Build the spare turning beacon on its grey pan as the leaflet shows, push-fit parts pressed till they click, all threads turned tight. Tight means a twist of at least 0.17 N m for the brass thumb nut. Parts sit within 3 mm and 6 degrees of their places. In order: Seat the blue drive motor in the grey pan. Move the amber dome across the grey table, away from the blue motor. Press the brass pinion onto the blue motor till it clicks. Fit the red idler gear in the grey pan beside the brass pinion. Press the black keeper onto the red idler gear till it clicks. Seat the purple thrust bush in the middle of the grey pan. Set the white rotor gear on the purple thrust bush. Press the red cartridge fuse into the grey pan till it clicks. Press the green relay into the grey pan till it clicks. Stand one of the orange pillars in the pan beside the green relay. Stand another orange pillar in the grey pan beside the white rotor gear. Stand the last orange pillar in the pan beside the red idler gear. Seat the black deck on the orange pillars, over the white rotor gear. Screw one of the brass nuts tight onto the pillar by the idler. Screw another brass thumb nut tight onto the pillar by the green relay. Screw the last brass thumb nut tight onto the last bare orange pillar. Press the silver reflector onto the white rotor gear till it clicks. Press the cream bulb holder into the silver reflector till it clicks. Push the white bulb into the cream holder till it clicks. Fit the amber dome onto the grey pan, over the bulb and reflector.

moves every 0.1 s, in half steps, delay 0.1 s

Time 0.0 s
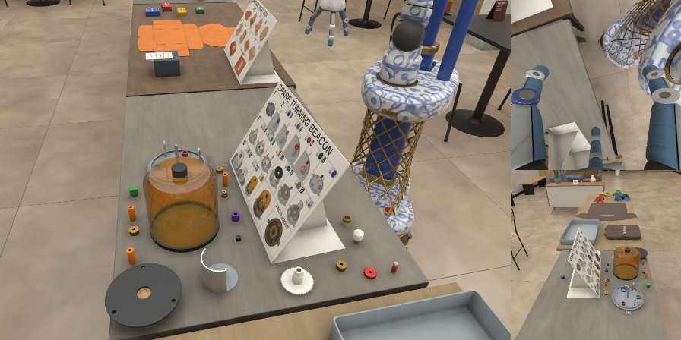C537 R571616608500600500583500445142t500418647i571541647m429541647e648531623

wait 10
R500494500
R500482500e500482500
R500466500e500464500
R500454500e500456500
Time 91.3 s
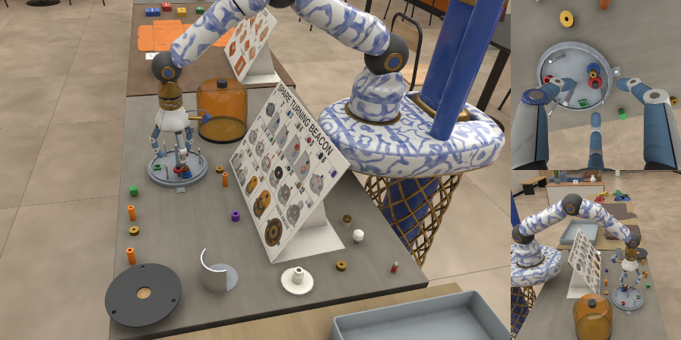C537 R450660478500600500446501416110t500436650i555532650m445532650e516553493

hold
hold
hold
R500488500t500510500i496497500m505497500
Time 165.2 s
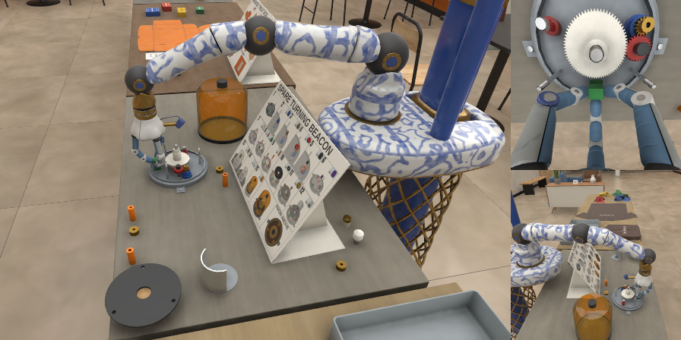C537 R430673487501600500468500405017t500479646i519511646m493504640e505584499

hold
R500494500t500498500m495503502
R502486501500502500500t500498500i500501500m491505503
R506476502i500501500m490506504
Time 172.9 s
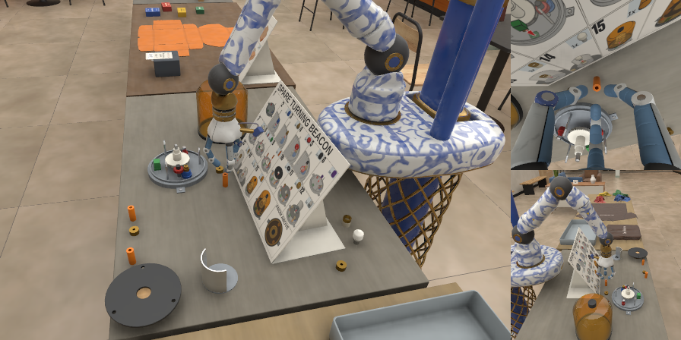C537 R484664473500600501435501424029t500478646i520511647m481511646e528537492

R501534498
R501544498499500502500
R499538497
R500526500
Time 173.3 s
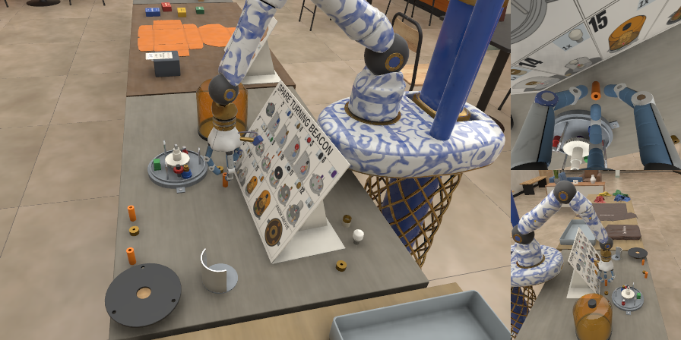C537 R484672472500600500435500424029t500478646i520511647m481511646e524541491

R501512503
hold
hold
hold
Rt500504500i495497500m504498500
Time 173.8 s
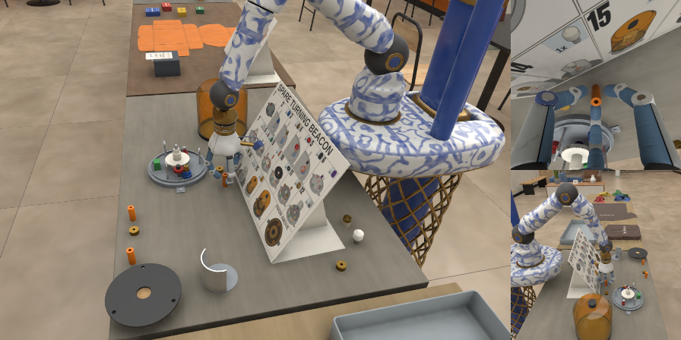C537 R484674472500600500435500424029t500478646i520511647m481511646e523543491

hold
R500500500500502500500t500504500i495497500
Rt500504500i495497499m504498500
Rt500504500i495497499m504498500
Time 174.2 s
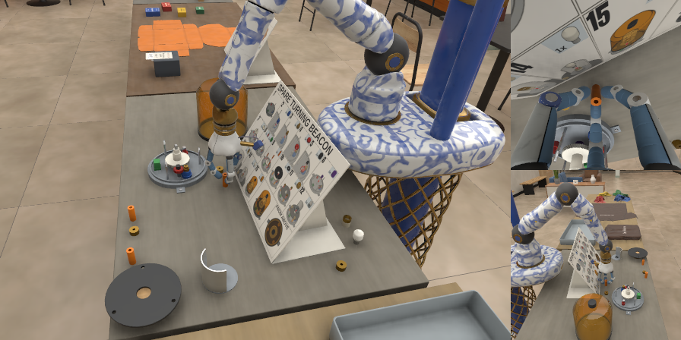C537 R484674472500600500435500424019t500482646i515508647m484509646e523543491

Rt500504500i496498500m504498500
R500498500500502500500t500504500i496498500m504498500
Rt500502500i501501500m499500500
R500500500t500502499i496498498m504497498
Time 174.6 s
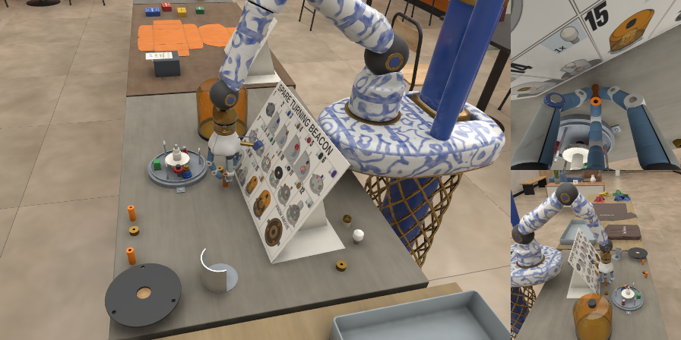C537 R484674472500600500434500425012t500486647i512507647m487508647e523543490

R500500500500502500500t500505497i491495495m509495495
Rt500507496i488493493m512493493
R500498500t500507496
R500490500500498500500i490495494m511494494
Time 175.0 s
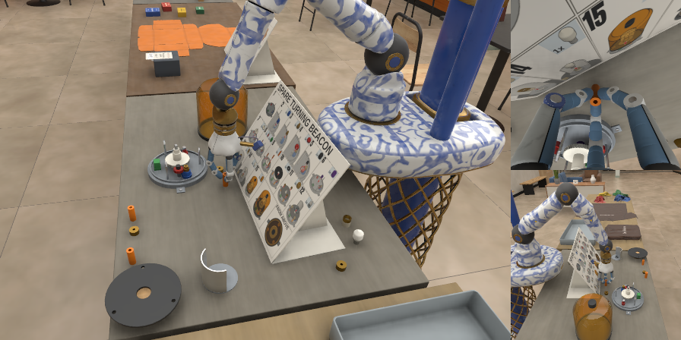C537 R484674472500600500433500426010t500487646i511505646m488507646e523543490

R497476501500496500500i490496495
R486458508500500500500
R474444518500508500500
R452442531500518500500
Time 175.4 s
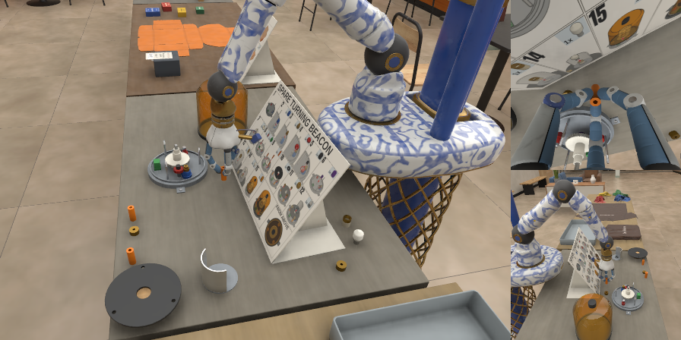C537 R482668473500600500433500425010t500487646i511505646m488507646e525540492

R433446541501526498500
R422454548501530498500
R419460551500532500500
R418462553500532500500
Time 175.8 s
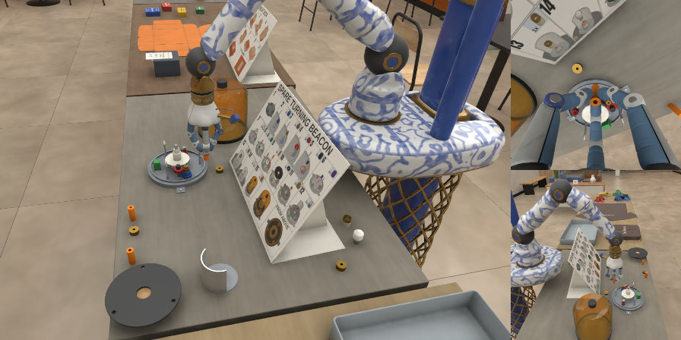C537 R468656482501600500420500440010t500487646i511505646m488507646e526539497

R419462551500532500500
R419462551499532502500
R419466551499532502500
R422478550502530501500
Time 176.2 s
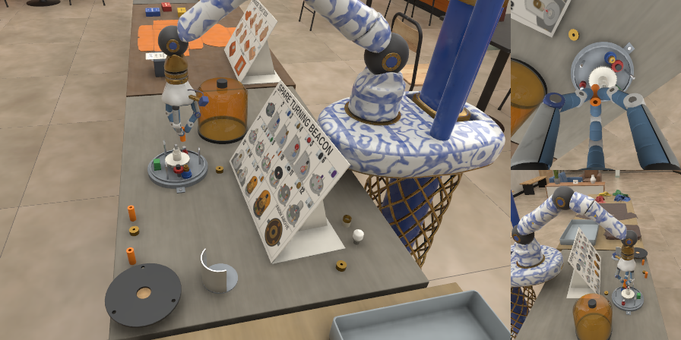C537 R450648494500600499408500461010t500487646i511505646m488507646e521544501

R427496545502528501500
R448516532501520503500i489497495
R472528517499510502500
R489524507499504502500
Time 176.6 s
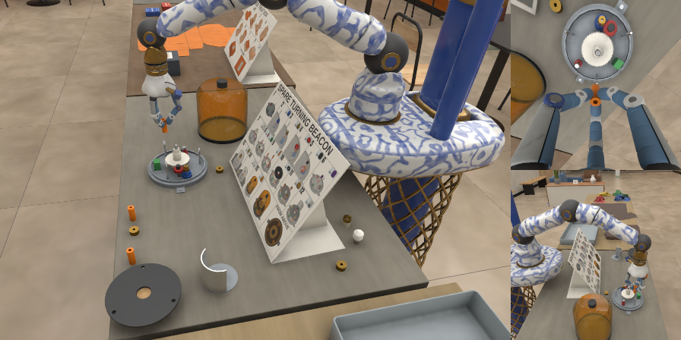C537 R437649502501600500403501478010t500487645i511506646m488507646e514557503

R497516503
R500506500
hold
hold
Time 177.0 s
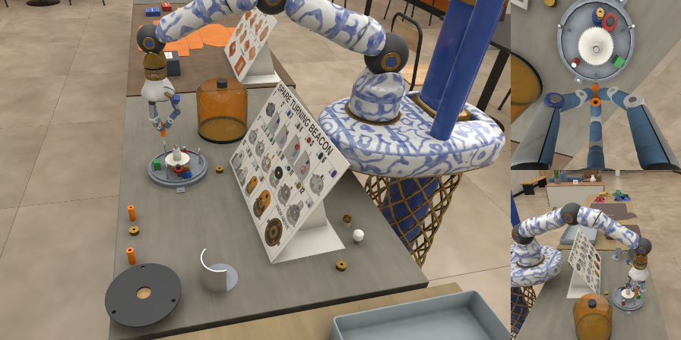C537 R436651503500600499402500479010t500487645i510506646m488507646e512560504

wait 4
R500502500
R500506500
R500508500
R500508500
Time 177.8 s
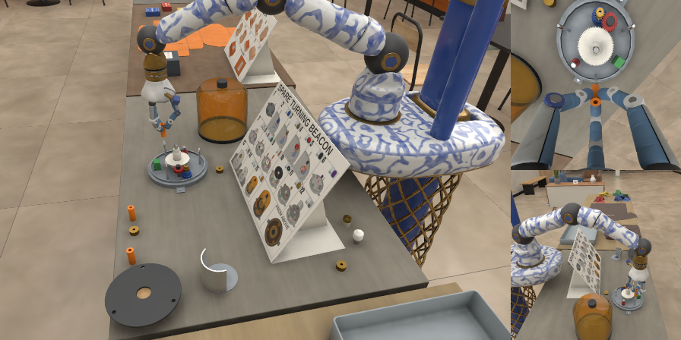C537 R436652503500600499402500479010t500487645i510506646m488507646e512560504

R500508500
R499508497
R501508498
R500508500
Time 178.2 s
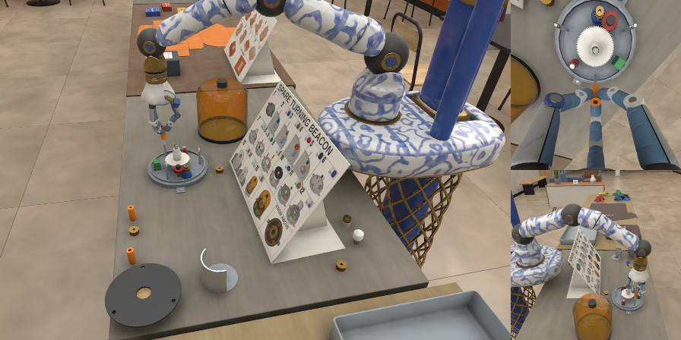C537 R436654502500600499402500479010t500487645i510506646m488507646e512561504

R500506500
R500504500
R500504500
R500504500
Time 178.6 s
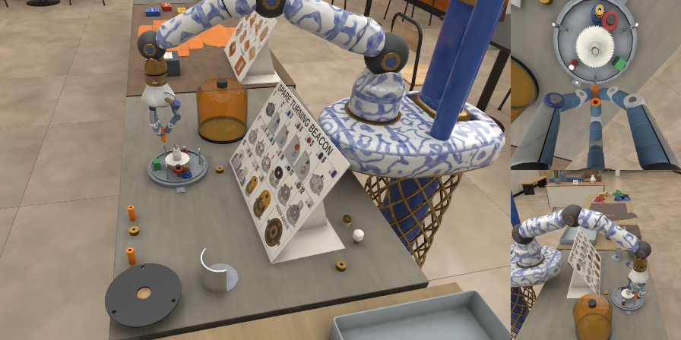C537 R436656502500600499402500479010t500487645i510506646m488507646e511562504

R500504500
R502504501
R502504501
R500504500
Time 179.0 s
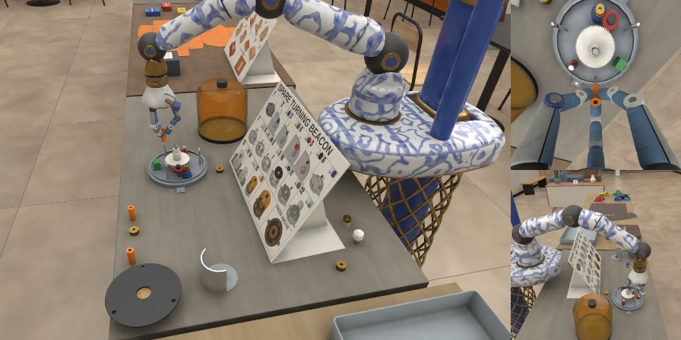C537 R436657502500600499402500479010t500487645i510506646m488507646e511562504

hold
R500502500
R500504500
R500504500
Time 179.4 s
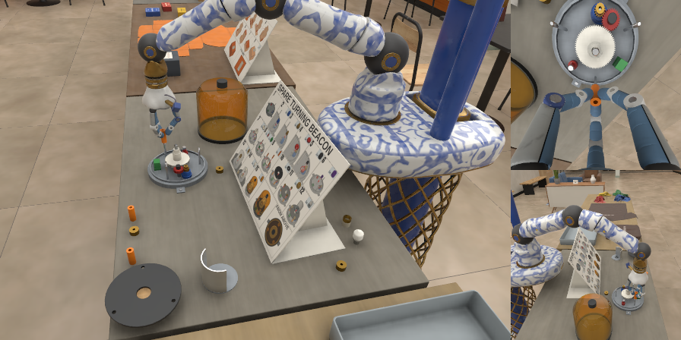C537 R436657502500600499402500479010t500487645i510506646m488507646e511563504

R500502500
hold
hold
R500506500
R500514500
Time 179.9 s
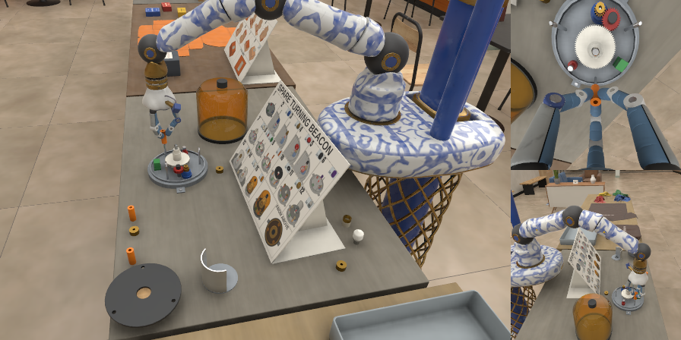C537 R436658502500600499402500479010t500487645i510506646m488507646e511563504

R500526500
R500536500
R500542500
R500540500
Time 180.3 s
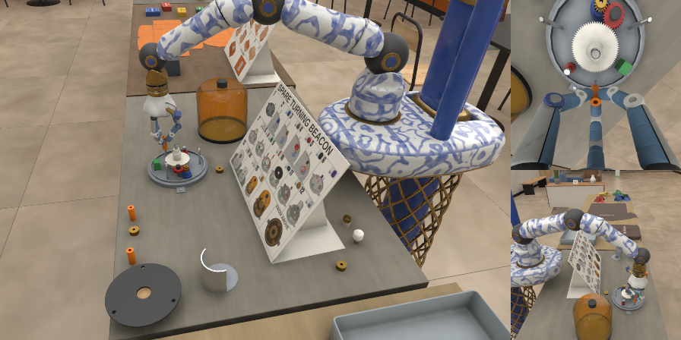C537 R436665502500600499402500479010t500487645i510506646m488507646e510566504

R502530501
R502518501
R500510500
hold
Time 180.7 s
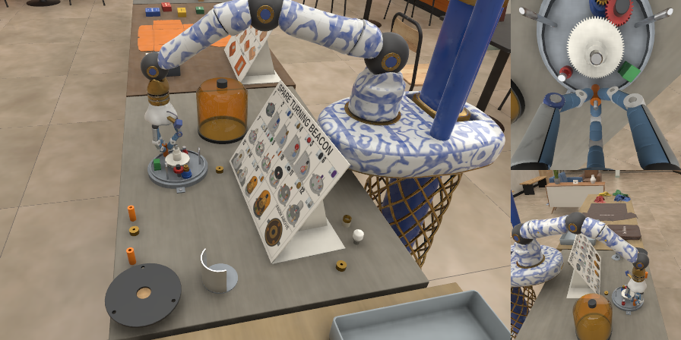C537 R436670502500600499402500479010t500487645i511506646m488507646e508570504

R500502500
R500502500
hold
hold
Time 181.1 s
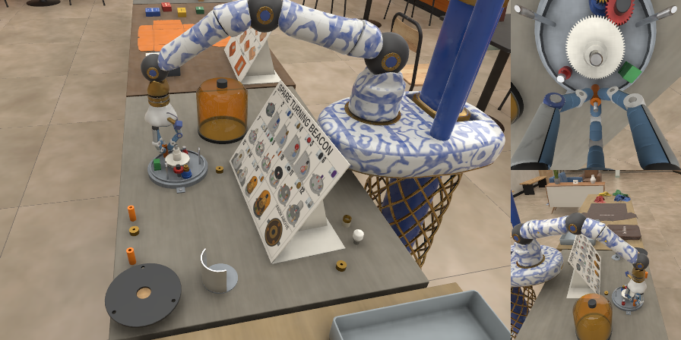C537 R436671502500600499402500479010t500487645i511506646m488507646e508571504

Rt500504498i491498496m509496496
R500502500500502500500t500501500i497499499m503499499
Rt500499500i501500500m499500500
Rt500499500i501501500m499501500
R500500500500502500500t500498500i501501500m498501500
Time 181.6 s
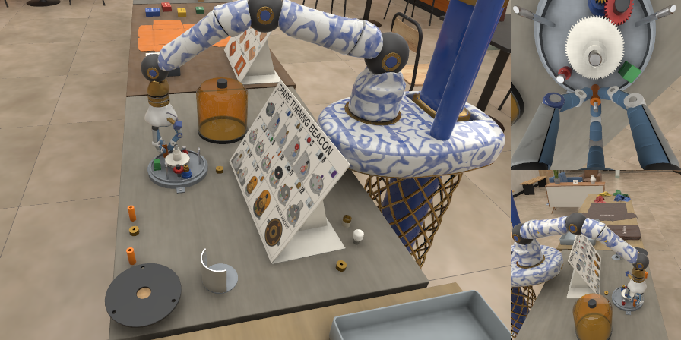C537 R436671502500600499402500479012t500485646i512506646m487508646e508571504

R500500500t500498500i502502500m498501500
Rt500494500i507504500m495503500
R500498500t500494500i507504500m495503500
R500488500
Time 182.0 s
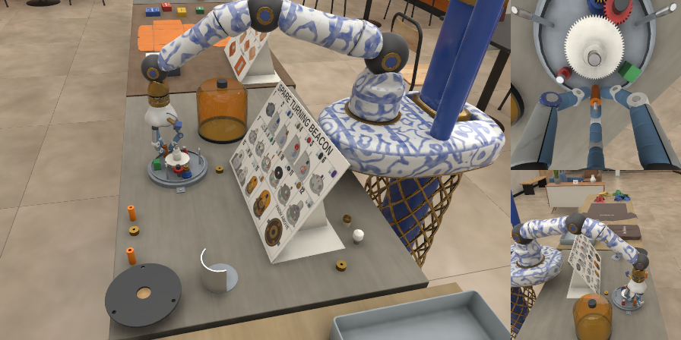C537 R436671502500600499402500480021t500481646i516509646m483510646e508571503

R501476498500496500500i503502500
R498458489t500499500
R494442476499498502500
R490438452498500506500
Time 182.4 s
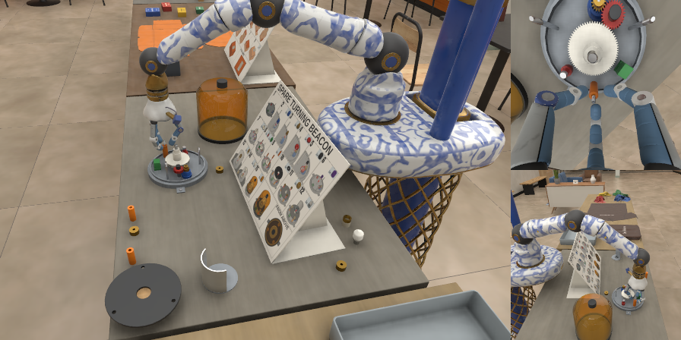C537 R436664501499600499402499479029t500478646i520511646m480511646e509568503

R486446429498502510500
R482466412498502510500
R480486405496500509500
R479502402496500511500
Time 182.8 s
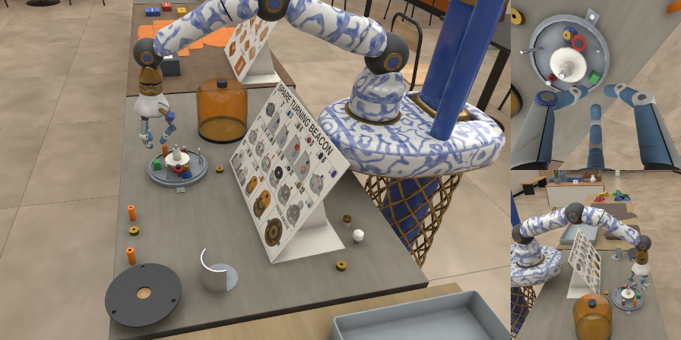C537 R432655482492600498403492479029t500478646i520511646m480511646e511562494

R479510402495500513500
R479514402495500513500
R478514404495500513500
R481518408496500511500
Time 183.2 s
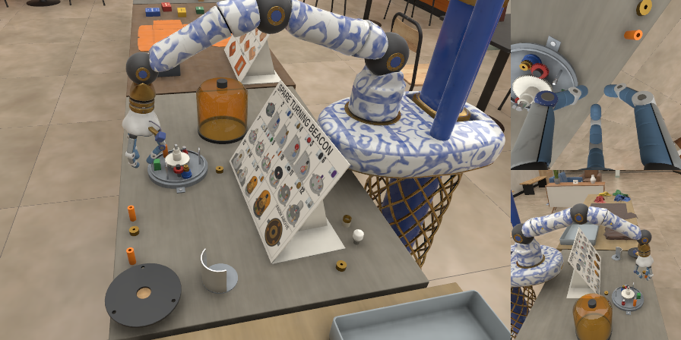C537 R427657463484599495404483480029t500478646i520511646m480511646e511566486

R482520416496500509500
R486526441497500507500
R491528467498500506500
R497522486
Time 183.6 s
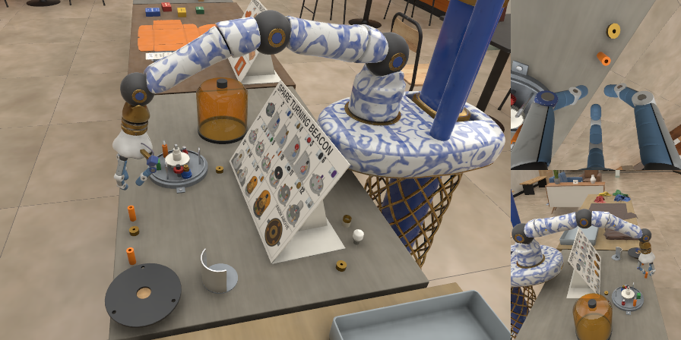C537 R424662448478597493405477480029t500478646i520511646m480511646e511575477

R500514496499500502500
hold
hold
hold
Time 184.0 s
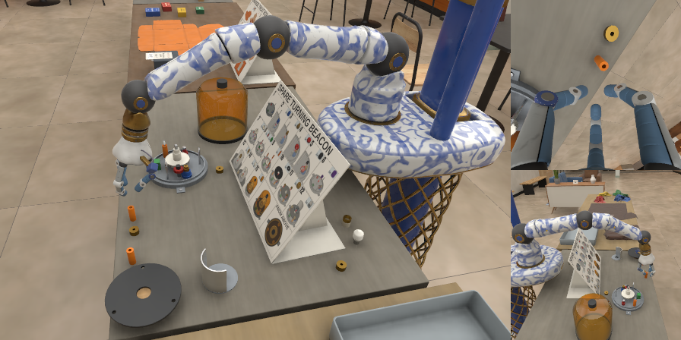C537 R423665446477597493405476480029t500478646i520511646m480511646e510577476

B500504500
B500513500
B500524500
B500528500
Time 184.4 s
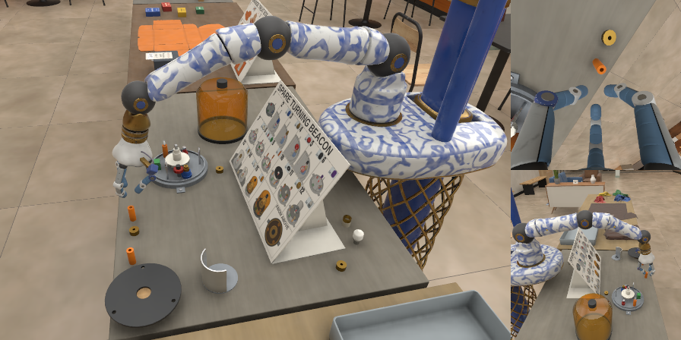C537 R424664443477597493405476480029t500478646i520511646m480511646e511577474

B500524500
B500512500
hold
hold
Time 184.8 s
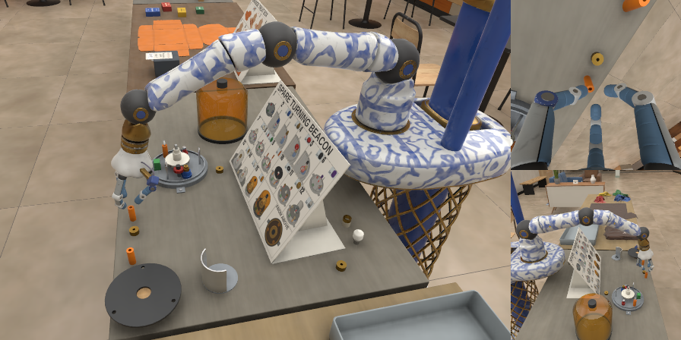C537 R426664435477597493405476480029t500478646i520511646m480511646e513577464

hold
hold
hold
hold
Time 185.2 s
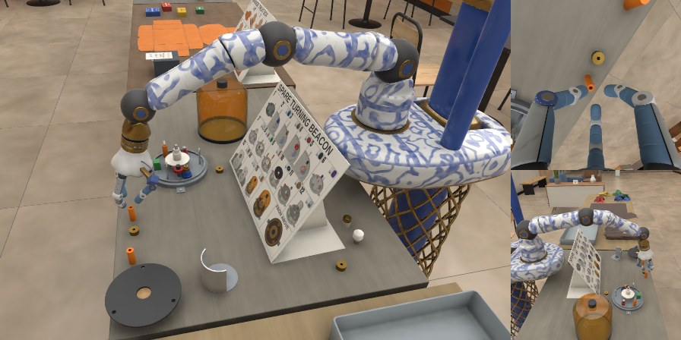C537 R426664435477597493405476480029t500478646i520511646m480511646e513577465

R502508501
R502518501
R501534503
R501542503
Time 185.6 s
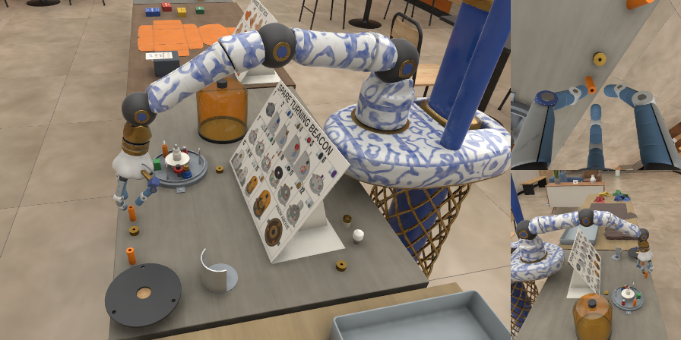C537 R426667435477597493405476480029t500478646i520511646m480511646e513578464

R501536503
R502524501
R500512500
hold
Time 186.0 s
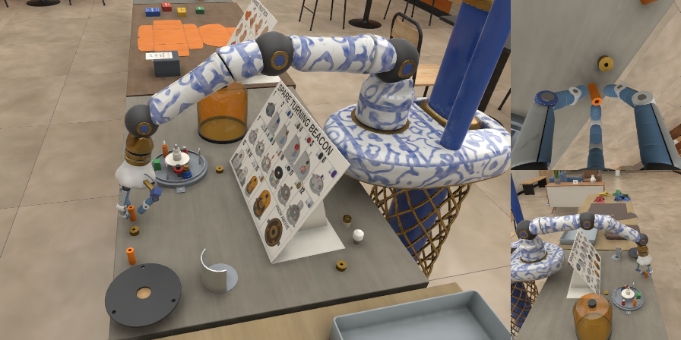C537 R426674436477597493405476480029t500478646i520511646m480511646e512583464

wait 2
Rt500504500i496498500m504498500
R500500500500498500500
Rm504498500
Rt500504501i496498500m504497500
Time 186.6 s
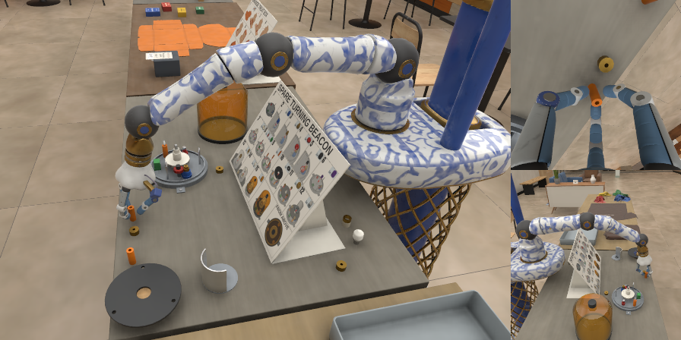C537 R426675436477597493405476480023t500481646i518510646m483510647e512583464

Ri496498500m504497500
R500498500500498500500t500504500i496498500m504497500
Rt500505500i496498500m505498500
Rt500505500i496498500m505498500
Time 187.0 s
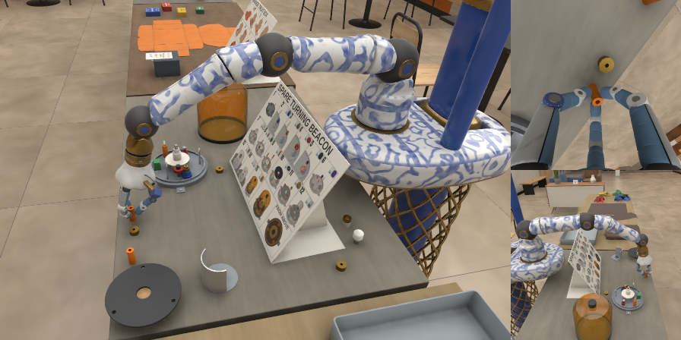C537 R426675436477597492405476479014t500484647i514508646m487507647e512583464

R500500500500498500500t500502499i497498499m504498498
Rt500504497i493496496m508495495
Rt500508495i489493493m511493492
R500498500
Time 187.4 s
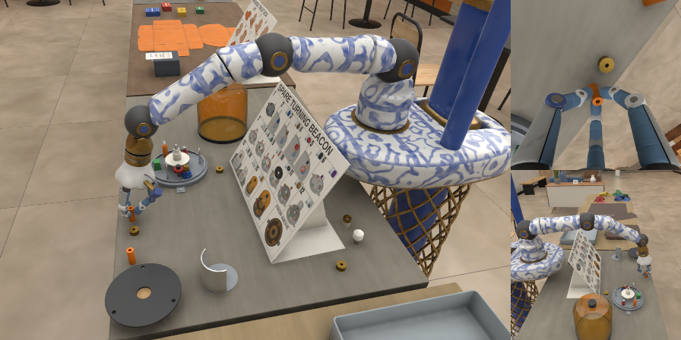C537 R426674436477597492406476478012t500486647i513507647m489506647e512584465

R501486503500502500500i490495494m510495494
R502472505500506500500
R512454519
R526442538
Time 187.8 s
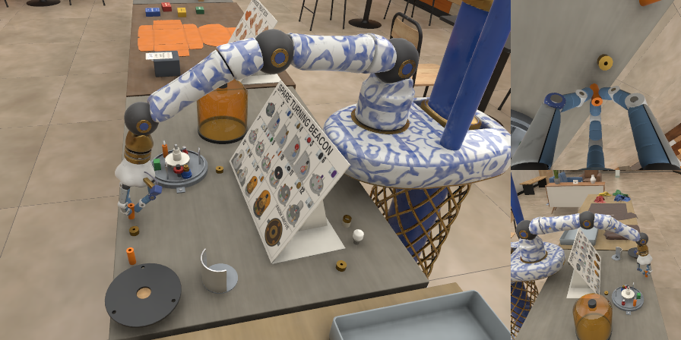C537 R426672436477597493405476479010t500487646i512507646m489506646e512581465

R540444564501500496500
R553454582
R556464589500500494500
R560468591500500494500
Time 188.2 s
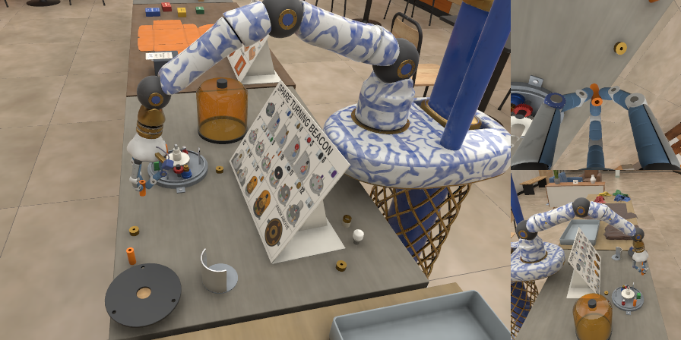C537 R434661448478597493405477480010t500487646i512507646m489506646e516560472

R559472593502500494500
R559472593502500494500
R559470593503500493500
R559470593
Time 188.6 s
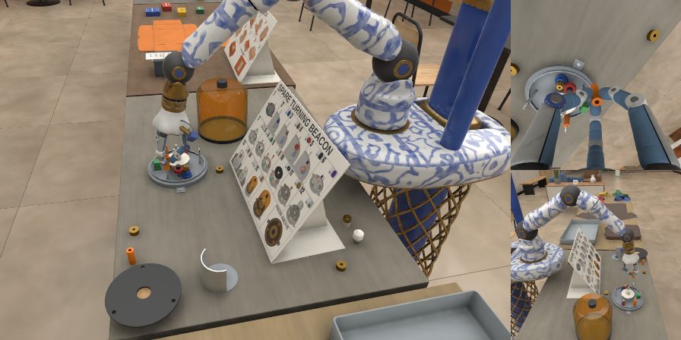C537 R447654468481598493404480480010t500487646i512507646m489506646e523545484

R557472592502500494500
R555478587502500494500
R543494567502500494500
R528510545
